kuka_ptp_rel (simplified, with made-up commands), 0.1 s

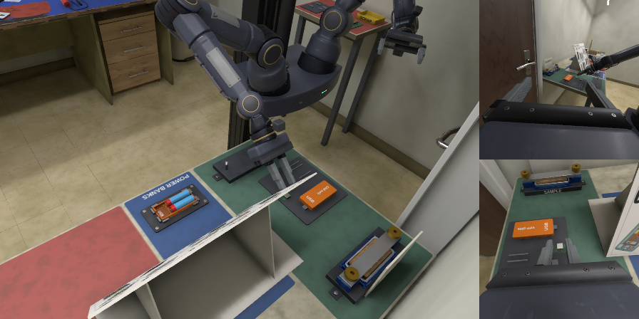R joints 100 42 68 119 51 -11 62, 447 -457 53, 77 -2 -64, -3 -100 0, 25. L joints 14 11 0 135 89 64 28, 392 80 246, 44 -89 -7, -90 -44 0, 110. Torso joints 501. Camera 782 -969 690, -51 51 -69, 65 76 7

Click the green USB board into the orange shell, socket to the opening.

R: PTP_REL {A1 -0.70, A2 2.01, A3 -0.42, A4 -0.56, A5 -1.22, A6 -1.08, A7 -0.23}
